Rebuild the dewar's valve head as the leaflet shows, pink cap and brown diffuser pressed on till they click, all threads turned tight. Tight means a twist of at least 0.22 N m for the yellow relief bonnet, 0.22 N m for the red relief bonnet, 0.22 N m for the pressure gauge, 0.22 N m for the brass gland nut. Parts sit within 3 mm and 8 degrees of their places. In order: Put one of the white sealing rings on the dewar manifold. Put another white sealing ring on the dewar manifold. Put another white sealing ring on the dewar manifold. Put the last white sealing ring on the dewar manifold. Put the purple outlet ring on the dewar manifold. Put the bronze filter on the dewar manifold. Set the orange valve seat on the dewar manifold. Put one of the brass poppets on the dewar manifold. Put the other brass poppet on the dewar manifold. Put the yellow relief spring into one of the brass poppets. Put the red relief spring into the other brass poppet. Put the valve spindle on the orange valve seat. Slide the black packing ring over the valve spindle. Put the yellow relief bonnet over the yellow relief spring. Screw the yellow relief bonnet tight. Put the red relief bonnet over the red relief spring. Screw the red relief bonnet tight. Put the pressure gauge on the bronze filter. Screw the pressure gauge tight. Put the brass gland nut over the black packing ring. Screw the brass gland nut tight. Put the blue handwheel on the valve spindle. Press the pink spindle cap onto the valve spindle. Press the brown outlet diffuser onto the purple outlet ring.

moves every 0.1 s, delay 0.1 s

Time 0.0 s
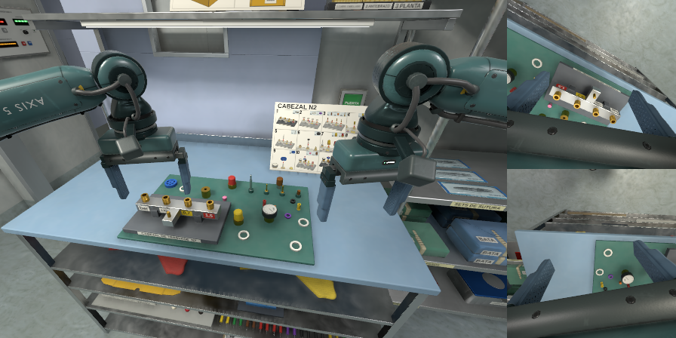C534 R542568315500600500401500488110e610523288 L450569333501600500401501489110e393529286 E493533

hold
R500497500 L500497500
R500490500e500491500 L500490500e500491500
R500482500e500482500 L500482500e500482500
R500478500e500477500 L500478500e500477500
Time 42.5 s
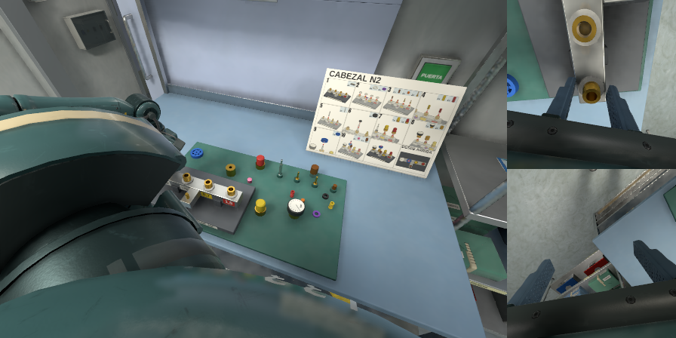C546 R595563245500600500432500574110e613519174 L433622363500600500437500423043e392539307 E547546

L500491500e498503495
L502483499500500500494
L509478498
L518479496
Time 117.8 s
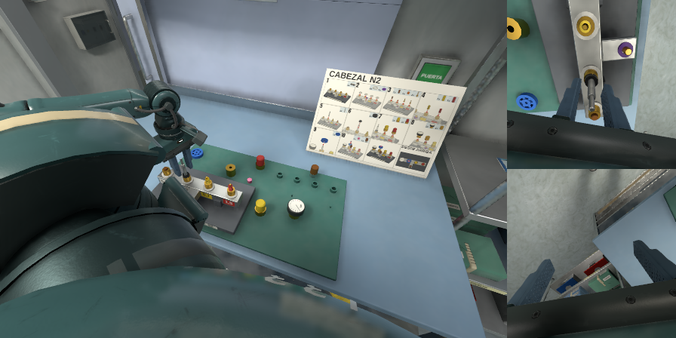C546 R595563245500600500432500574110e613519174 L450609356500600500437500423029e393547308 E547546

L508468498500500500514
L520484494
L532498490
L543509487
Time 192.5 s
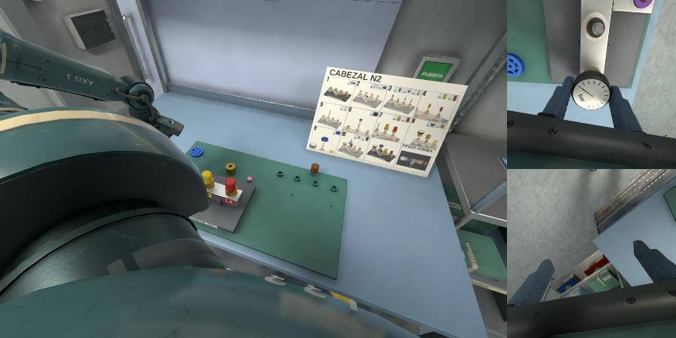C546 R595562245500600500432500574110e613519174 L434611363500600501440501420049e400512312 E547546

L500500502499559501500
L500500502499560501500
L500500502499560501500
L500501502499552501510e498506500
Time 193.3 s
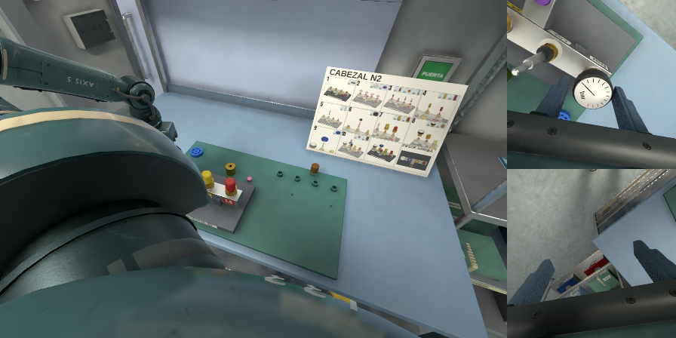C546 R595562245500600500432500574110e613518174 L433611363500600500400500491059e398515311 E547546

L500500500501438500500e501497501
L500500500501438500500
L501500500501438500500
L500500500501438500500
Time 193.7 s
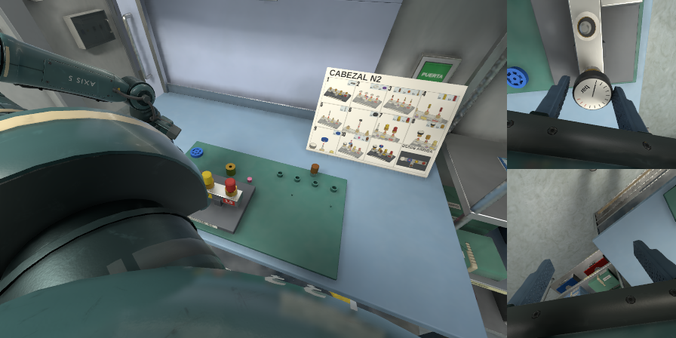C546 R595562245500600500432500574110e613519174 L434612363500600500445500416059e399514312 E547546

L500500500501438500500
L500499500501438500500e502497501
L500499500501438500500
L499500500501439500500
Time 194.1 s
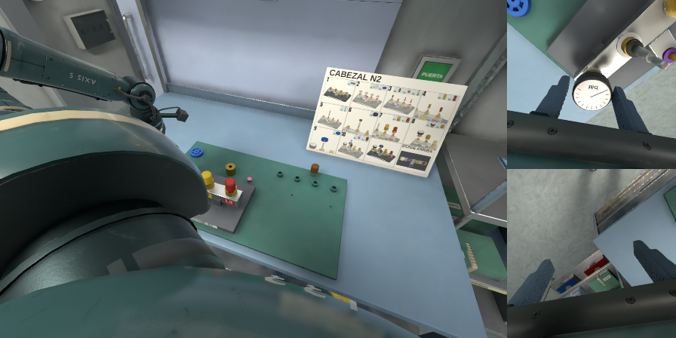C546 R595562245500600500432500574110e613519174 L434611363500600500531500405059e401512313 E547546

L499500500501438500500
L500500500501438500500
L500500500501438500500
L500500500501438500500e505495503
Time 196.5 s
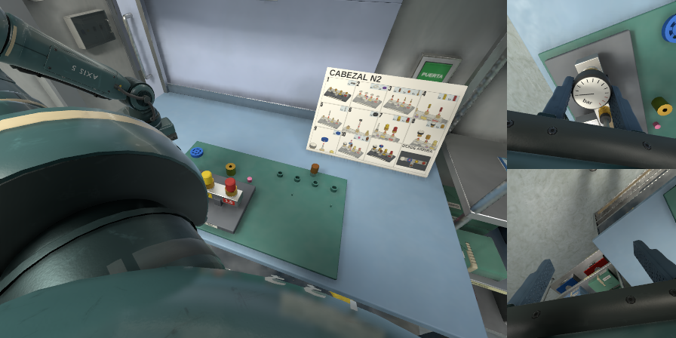C546 R595562246500600500432500574110e613519174 L434611363500600501587499550049e406506315 E547546

L500500502499563501500
L500500502499562501500e493509497
L500500502500562501500
L501500502500563500500
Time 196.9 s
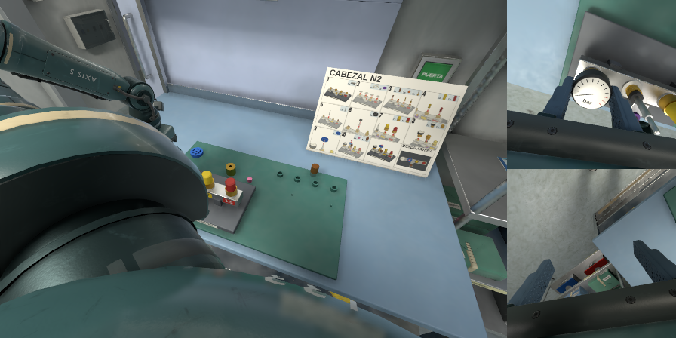C546 R595562245500600500432500574110e613519174 L433612363500600500593500464049e403509314 E547546

L501500502500563500500
L501500502499563500500
L501500502499563500500e495508498
L502500502499562500500
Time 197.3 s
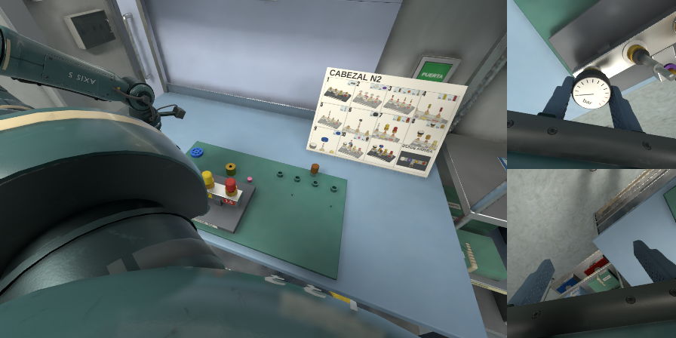C546 R595562245500600500432500574110e613519174 L433612363500600500531500405049e401511313 E547546

L502500501499563500500
L502500501499563500500
L502500501498562500500e496507498
L502500500498562500500
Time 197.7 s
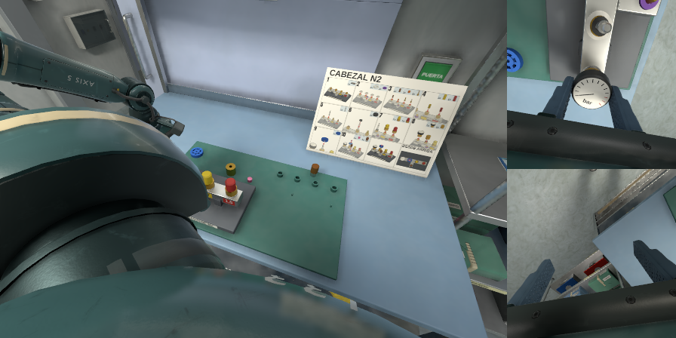C546 R595562245500600500432500574110e613519174 L433612363500600501445501416049e400513312 E547546

L502500500498563501500
L501500500498563501500
L501500500498562501500
L501500500498559501500e497507500
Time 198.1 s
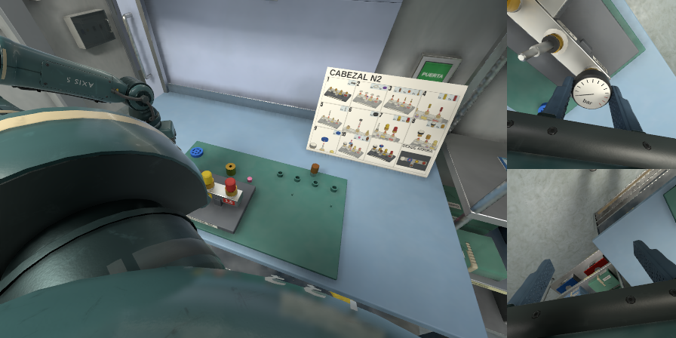C546 R595562245500600500432500574110e613519174 L433612363501600501400501490049e399515311 E547546

L501500500499538501500
hold
hold
L500500500500500501500
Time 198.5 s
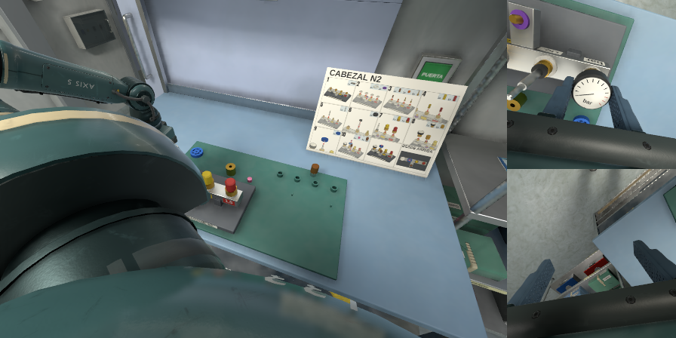C546 R595562245500600500432500574110e613519174 L434612363501600500406500534049e398517311 E547546

L500500500500496501510
L500500500500475501500
L500500500500453501500
L500500500501441501500
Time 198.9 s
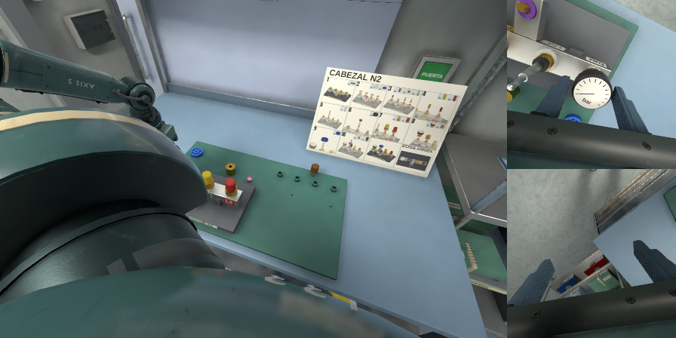C546 R595562245500600500432500574110e613519174 L433612363500600500401500512059e398516311 E547546

L500500500501439500500
L500500500501438500500e501497500
L500500500501437500500
L500500500501438500500
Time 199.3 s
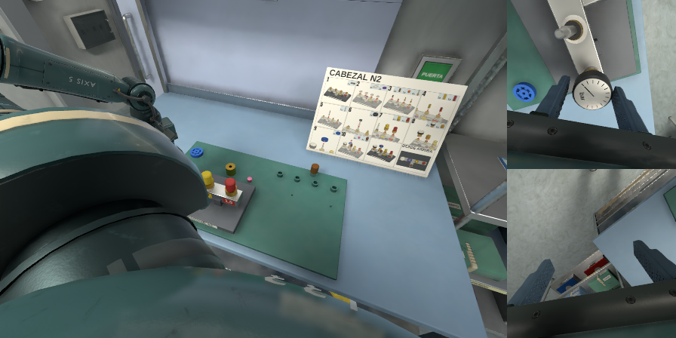C546 R595562245500600500432500574110e613519174 L433612363500600500428500431059e399514312 E547546

L500500500501438500500
L500500500501438500500
L500500500501438500500e502497501
L499499500501439500500
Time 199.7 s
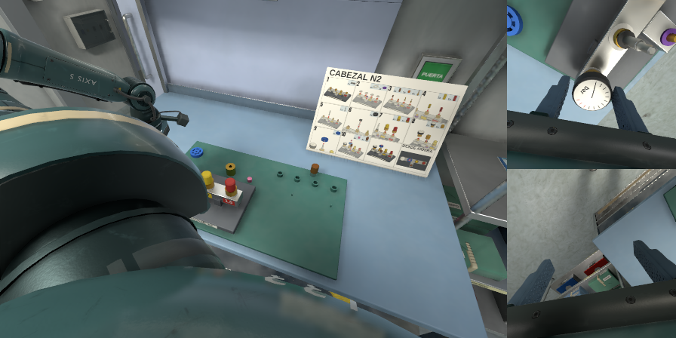C546 R595562245500600500432500574110e613519174 L434612363500600500509500400059e401512313 E547546

L499500500501439500500
L500500500501438500500
L500500500501438500500
L500500500501438500500
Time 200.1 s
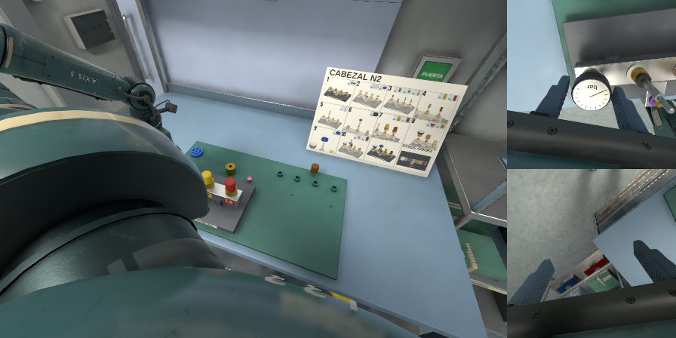C546 R595562245500600500432500574110e613519174 L434612363500600500583500444059e402510314 E547546

L500500500501439500500e503497502
L500500500501438500500
L500500500501438500500
L500500500501438500500
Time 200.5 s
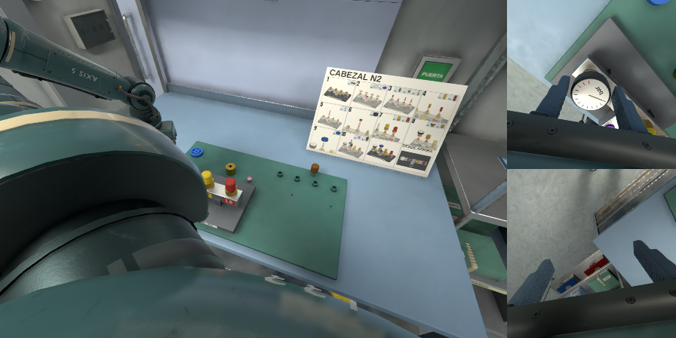C546 R595562245500600500432500574110e613519174 L433612363500600500596500530059e404508315 E547546

L500500500501438500500
L500500500501438500500
L500500500501438500500
L500500500501438499500
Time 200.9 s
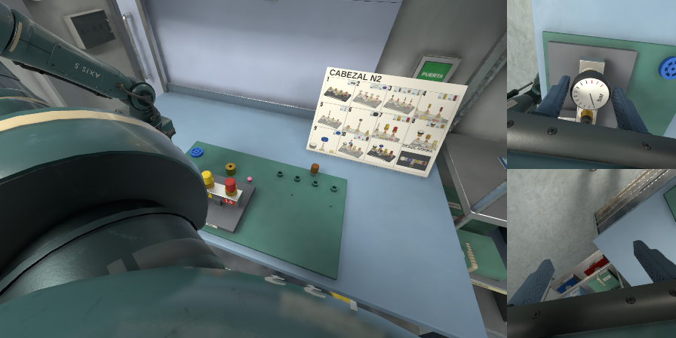C546 R595562245500600500432500574110e613519174 L434612363499600501537500593059e407504317 E547546

L500500500501438499500e509492504
L500499500500438500500
L500499500500446500485
L500500500500488500500
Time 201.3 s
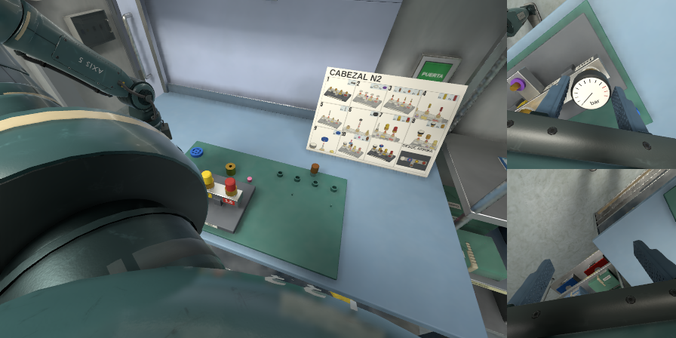C546 R595562245500600500432500574110e613519174 L434611363500600500452500588059e412500319 E547546

L500501500500533500500
L499500501500557500500e486511493
L499501501499561500500
L499501501499563500493
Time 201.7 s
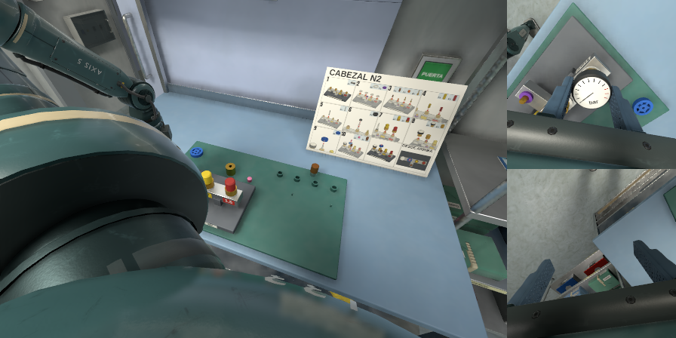C546 R595562245500600500432500574110e613519174 L434611363500600501493499600049e411501318 E547546

L499501501499563500500
L499501501499562500500
L499501501499562501504e490511496
L499501502499563501500
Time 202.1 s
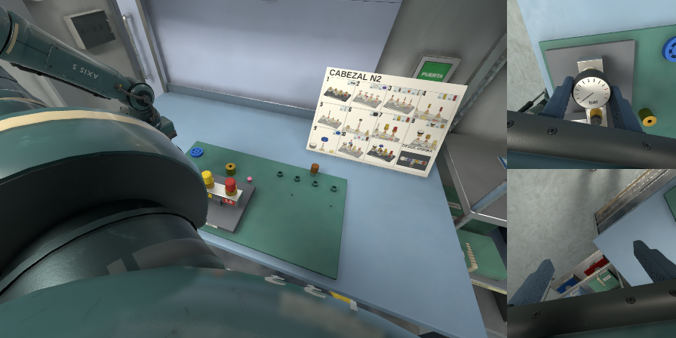C546 R595562246500600500432500574110e613519174 L434611363501600501573499568049e406505316 E547546

L500501502499563501500
L500501502499562501500
L500501502499563501500
L500501502499563501500e495509498
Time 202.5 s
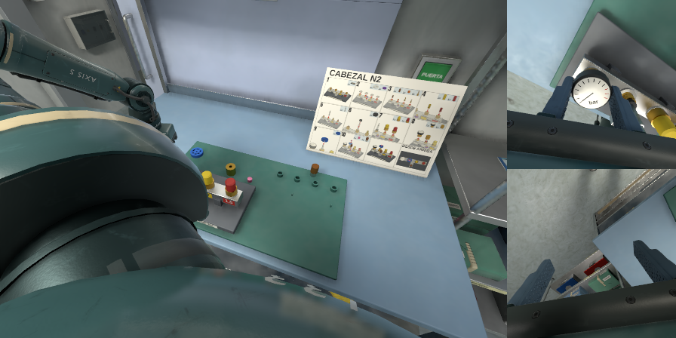C546 R595562245500600500432500574110e613519174 L433612363501600500599499486049e403508314 E547546

L501501502500563501500
L501501502500563501500
L501501502500562501500
L501501502500562500500
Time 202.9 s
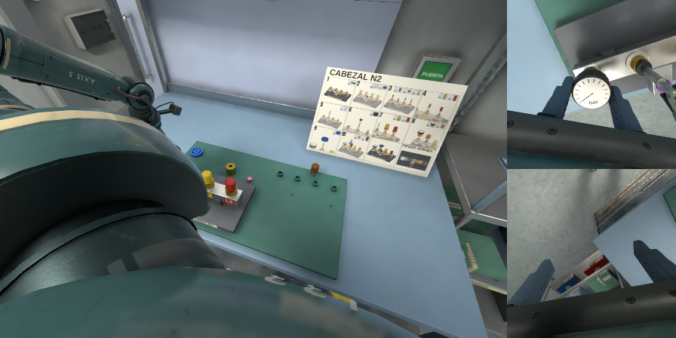C546 R595562245500600500432500574110e613519174 L433611363500600500551500414049e402511313 E547546

L501501502499563500500e495508498
L502501501499563500500
L502501501499563500500
L502501501499563500500
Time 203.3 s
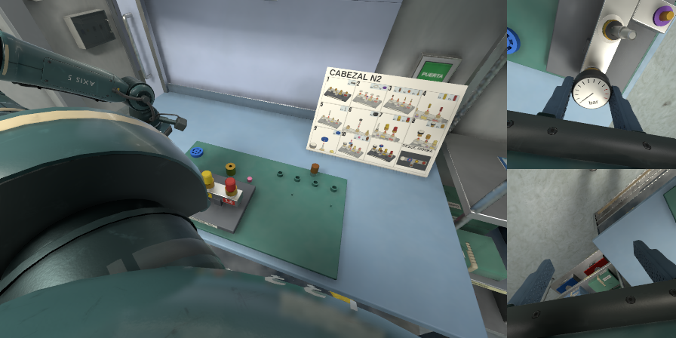C546 R595562245500600500432500574110e613519174 L433612363500600501465501406049e400513312 E547546

L502501501498563500500
L501501500498562501500e497508500
L501501500498562501500
L501500500498562501500
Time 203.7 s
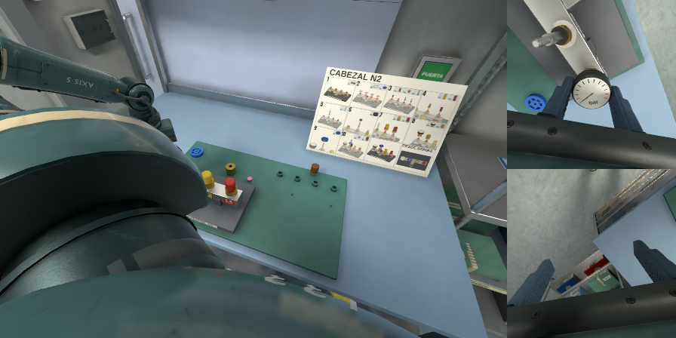C546 R595562245500600500432500574110e613519174 L433612363501600501405501468049e399514311 E547546

L501500500499554501510
L501500500499513501509
L500500500500468501500e501501502
L500500500500444501500
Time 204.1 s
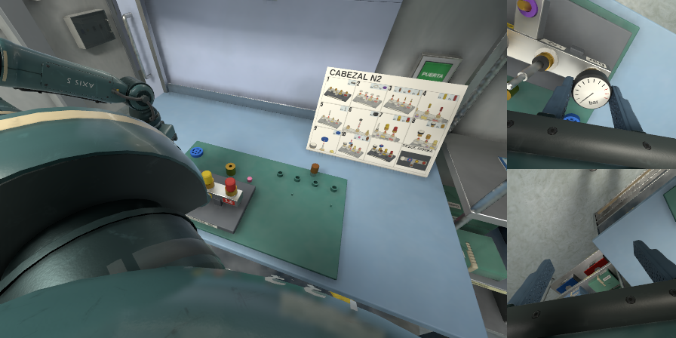C546 R595562245500600500432500574110e613519174 L433612363501600500401501511049e398515311 E547546

L501500500500438501500
L501500500501438501500
L500501500501438501500
L499500500501438500500e502496501
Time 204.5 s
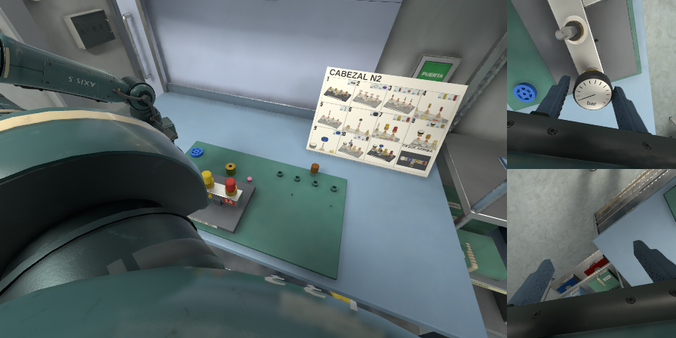C546 R595562245500600500432500574110e613519174 L434612363500600500428500431058e399514312 E547546

L499500500501438500500
L500500500501438500500
L500500500500438500500
L500500500501438500500e502497501
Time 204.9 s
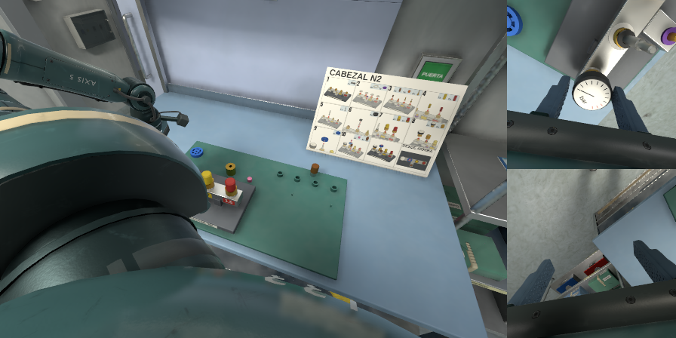C546 R595562245500600500432500574110e613519174 L434612363500600500509500400058e400512313 E547546

L499500500501438500500
L500500500501438500500
L500500500501438500500
L500500500501438500500
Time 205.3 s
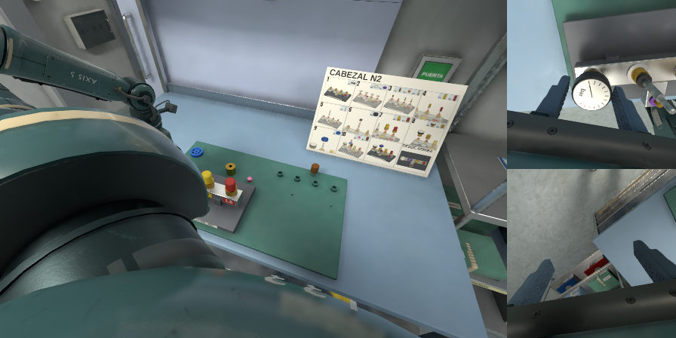C546 R595562245500600500432500574110e613519174 L434612363500600500583500444058e402510314 E547546

L500500500501438500500e504495502
L500500500501438500500
L500500500501439500500
L500500500501438500500
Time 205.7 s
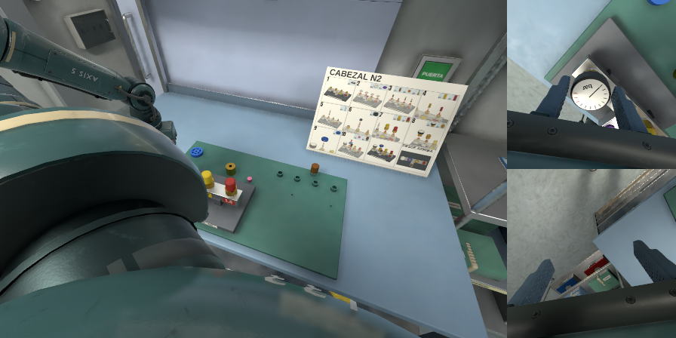C546 R595562245500600500432500574110e613519174 L433612363500600500596500529058e404508315 E547546

L500500500501438500500
L500500500500438500500e506494504
L500500500500438500500
L500500500501438500500
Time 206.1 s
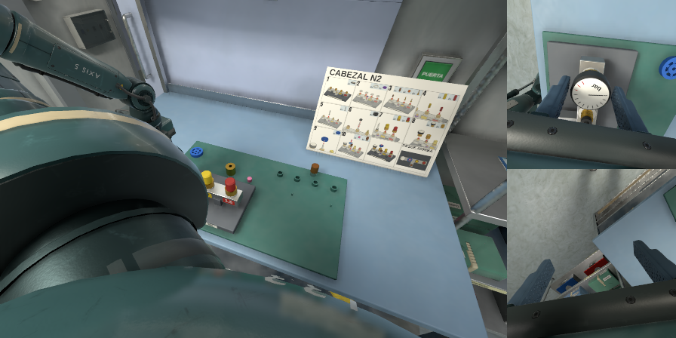C546 R595562245500600500432500574110e613519174 L433612363500600500537500593058e407505316 E547546

L500500500501438500500
L500499500501438500500
L499500500501443500500e510492505
L500500500501463500500
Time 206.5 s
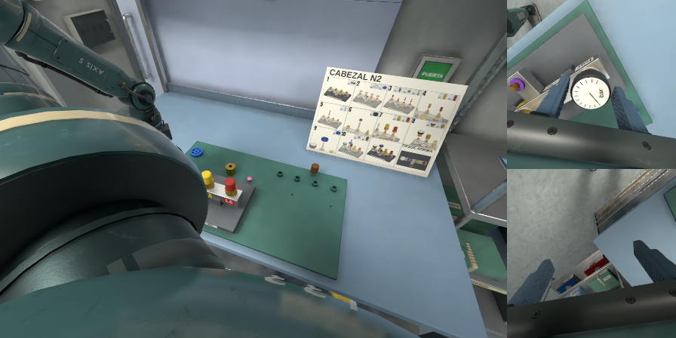C546 R595562245500600500432500574110e613519174 L433612363499600500451499587058e412501319 E547546

hold
hold
hold
L500500500499525500485
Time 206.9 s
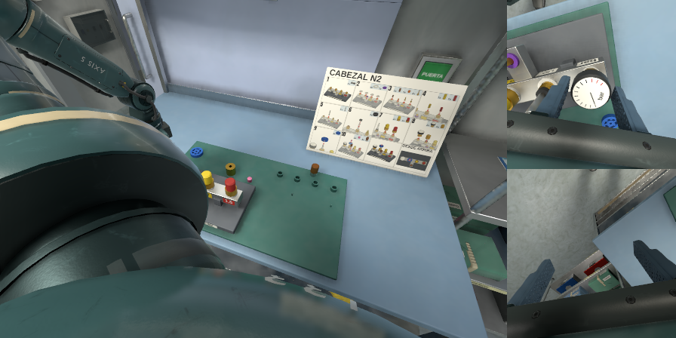C546 R595562245500600500432500574110e613519174 L433612363500600501433499575058e413499320 E547546

L500500500499549500500
L500500500499561500500
L499500501500561500500e487511493
L499500501499562500500
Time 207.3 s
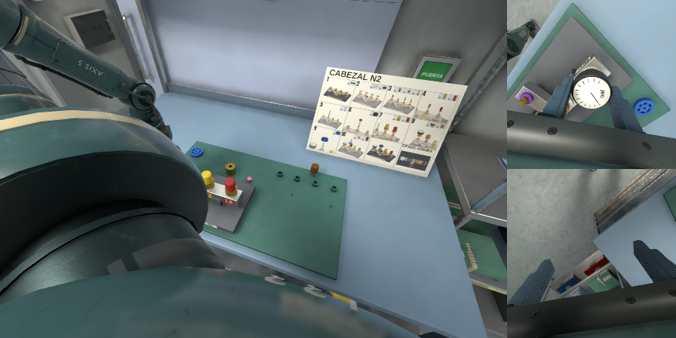C546 R595562245500600500432500574110e613519174 L434612363500600500494500600049e410502318 E547546

L499500501499562500493
L499500501499562500504
L499500502499562500500
L499500502499562501500
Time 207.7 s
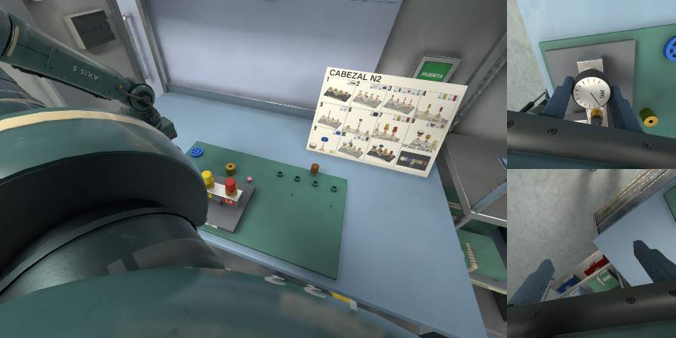C546 R595562245500600500432500574110e613519174 L434612363500600500574499567049e406506316 E547546

L500500502499562501500e493510497
L500500502500562501500
L500500502500562501500
L500500502500562501500
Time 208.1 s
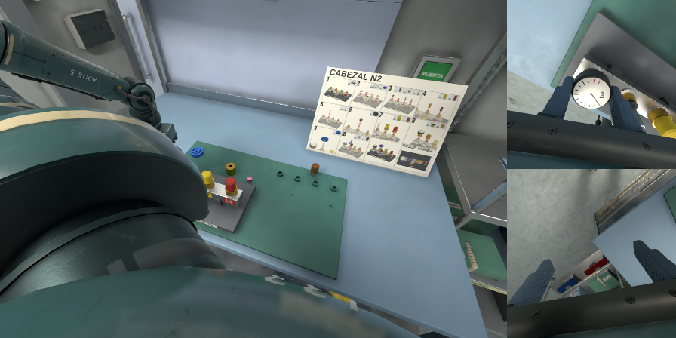C546 R595562245500600500432500574110e613519174 L434612363500600500599500485049e403509314 E547546

L501500502500562500500
L501500502500562500500e495508498
L501500502499562500500
L501500502499562500500
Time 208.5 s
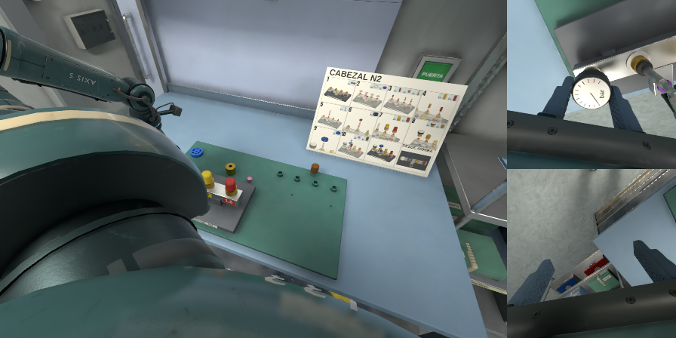C546 R595562246500600500432500574110e613519174 L433612363500600500550501414049e401511313 E547546

L502500502499562500500
L502500501499562500500
L502500501498562500500e495509498
L502500501498562500500
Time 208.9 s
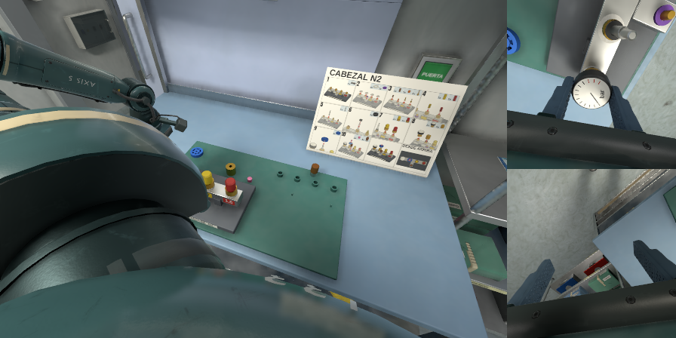C546 R595562245500600500432500574110e613519174 L433612363499600501464501407049e400513312 E547546

L502500500498562500500
L501500500498562500500
L501500500498562501500
L501500500498562501500
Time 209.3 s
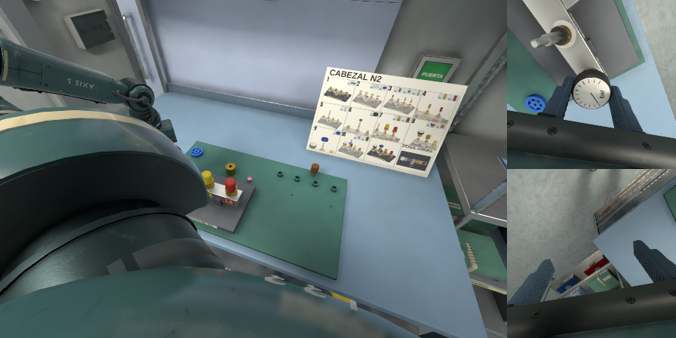C546 R595562245500600500432500574110e613519174 L433612363501600501405501469049e399515311 E547546

L501500500499554501510
L501500500500513501500e499503500
L500500500500468501500
L500500500500443501500
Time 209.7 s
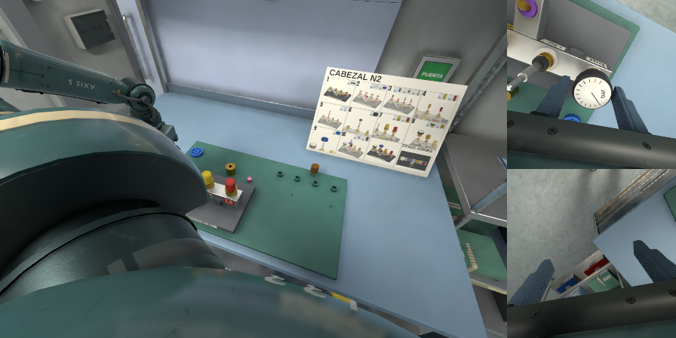C546 R595562245500600500432500574110e613519174 L434612363500600501401500512059e398516311 E547546

L499500500501438500500
L500500500501438500500
L500500500501438500500e501498501
L500500500501438500500
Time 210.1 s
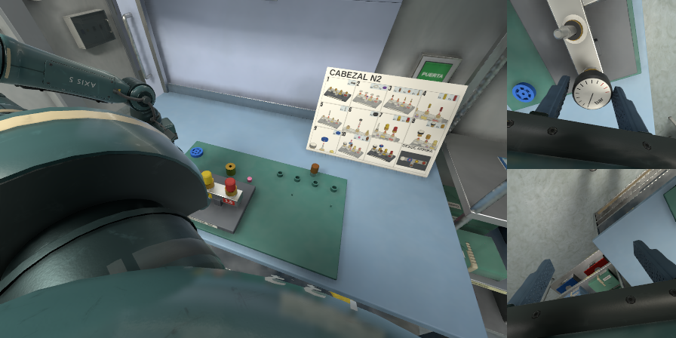C546 R595562245500600500432500574110e613519174 L433612363500600500428500431059e399514312 E547546

L500500500501438500500
L500500500501438500500
L500500500501437500500
L500500500501438500500e502497501
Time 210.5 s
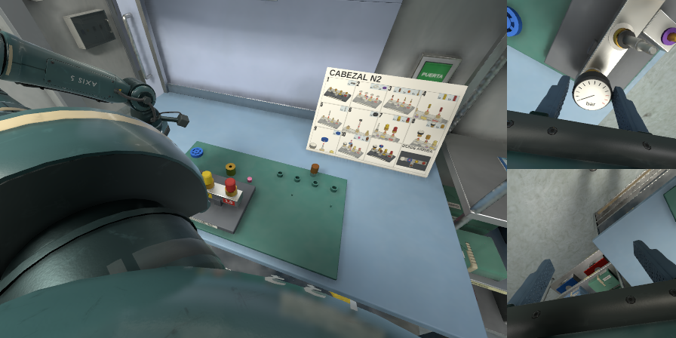C546 R595562245500600500432500574110e613519174 L434612363500600500508500400059e400513313 E547546

L500500500501438500500
L500500500501439500500
L499500500501438500500
L500500500501438500500
